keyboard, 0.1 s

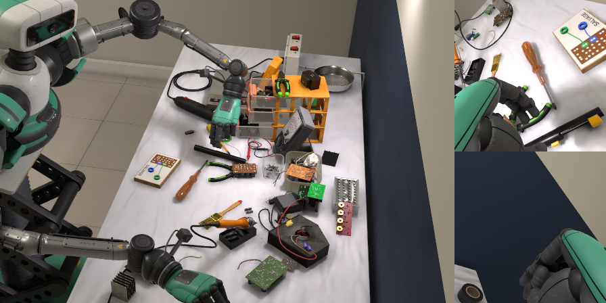R 38 996 790, 57 71 -42, 57 -71 -42, 0, tips 21 44 80, 18 48 125, 6 44 74, -10 40 66, -22 39 59. L 18 1113 1565, 1 100 1, 33 -1 94, 33, tips 15 -23 124, 24 -70 125, 6 -70 125, -10 -39 62, -22 -40 57. Base. Camera 1181, 2 59 80, 100 -4 0

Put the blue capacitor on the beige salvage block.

L> r4 w1 x1
